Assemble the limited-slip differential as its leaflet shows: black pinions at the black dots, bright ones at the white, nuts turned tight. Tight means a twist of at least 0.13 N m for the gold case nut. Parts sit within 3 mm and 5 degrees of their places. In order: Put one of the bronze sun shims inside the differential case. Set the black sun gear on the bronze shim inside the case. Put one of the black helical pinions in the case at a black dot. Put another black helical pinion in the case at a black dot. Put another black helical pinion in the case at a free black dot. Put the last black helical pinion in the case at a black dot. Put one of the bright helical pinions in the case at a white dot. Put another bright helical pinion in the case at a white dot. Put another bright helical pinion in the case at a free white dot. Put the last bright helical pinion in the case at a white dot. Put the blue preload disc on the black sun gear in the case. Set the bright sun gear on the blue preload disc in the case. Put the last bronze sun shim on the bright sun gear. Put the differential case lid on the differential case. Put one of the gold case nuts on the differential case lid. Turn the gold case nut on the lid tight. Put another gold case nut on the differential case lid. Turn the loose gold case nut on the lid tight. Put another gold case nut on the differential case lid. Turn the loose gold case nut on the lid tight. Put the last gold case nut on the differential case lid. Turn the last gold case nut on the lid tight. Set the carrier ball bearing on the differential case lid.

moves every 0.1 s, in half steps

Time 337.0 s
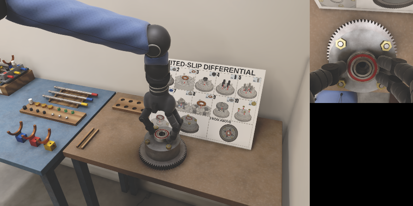C535 R496655427500600500593500462050t500464676i515536678m485536678e394528411

R498506496
hold
hold
hold
R498496498
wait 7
Rm500488498
Rt500507499i500494499m500494499
Rt500499500i500501500m500501500
Rt500498500i500502500m500501500
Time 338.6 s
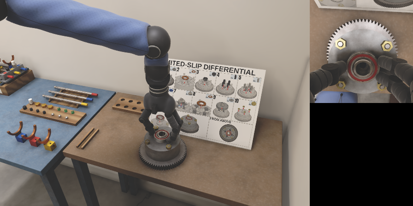C535 R496656427500600500593500462051t500463677i515537678m485537678e394529411

Rt500497500i500503500m500503500
Rt500496500i500503500m500503500
Ri500503500m500503500
Rt500497500i500501500
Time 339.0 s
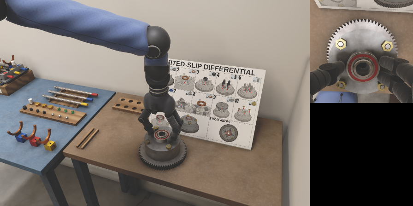C535 R496656427500600500593500462059t500459676i515541678m485540678e394529411

Rt500498500
R500492498
R500484498
R500468496
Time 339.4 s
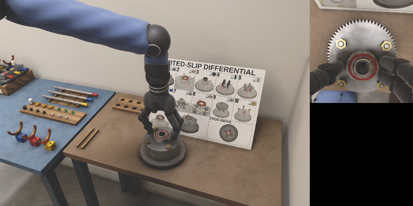C535 R496654427500600500593500463061t500458676i515541678m485541678e394528411

R500450496
R498436498
R498428498
R498438496
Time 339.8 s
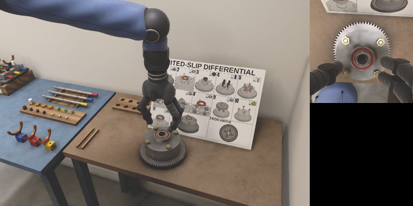C535 R496642427501600500593500463061t500458676i515541678m485541678e392521408

R500456496e509476491
R500476498
hold
hold
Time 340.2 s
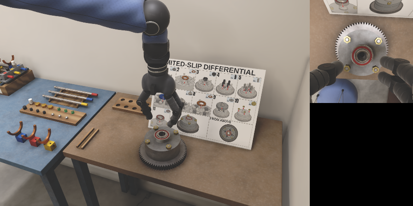C535 R496638427500600500593500463061t500458676i515541678m485541678e392517406

hold
hold
hold
hold
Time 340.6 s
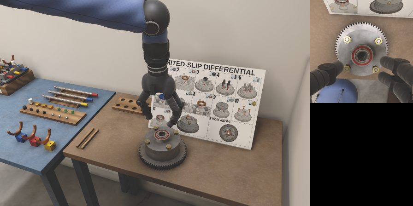C535 R496638427500600500593500463061t500458676i515541678m485541678e392517406

hold
hold
hold
hold
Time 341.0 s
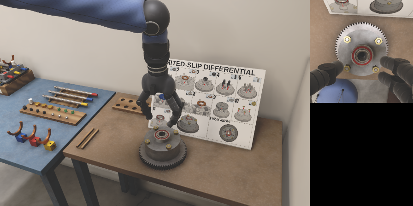C535 R496638427500600500593500463061t500458676i515541678m485541678e392517406

done
